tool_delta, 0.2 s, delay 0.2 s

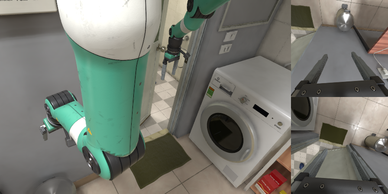R 182 556 884, 0 100 0, -73 0 -68, 80. L -260 554 445, -32 88 35, -73 0 -68, 80. Base. Camera 1538, 6 63 77, 100 -10 0

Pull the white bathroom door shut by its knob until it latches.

R499500500500500500500 L500500500500500500500 B480385594
